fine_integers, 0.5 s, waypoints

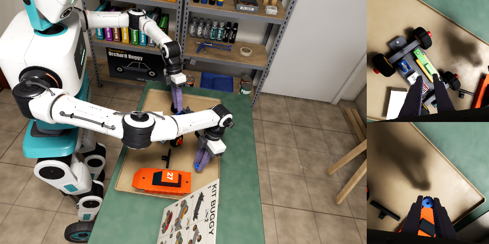R 562 -291 64, -17 -9 -98, 32 -95 3, 23. L 513 -20 131, 14 -26 -96, 28 -92 29, 22. Base. Camera 334 -836 901, 17 67 -72, 98 -15 9
56161,-29088,6359,30280,4954,-2886,2258,51261,-2004,13079,28247,4402,1519,2207,0,0,0

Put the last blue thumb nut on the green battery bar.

56778,-15332,9193,31311,-4812,-2514,0,45540,-7472,12795,27911,-7036,6620,2207,0,-4,-5
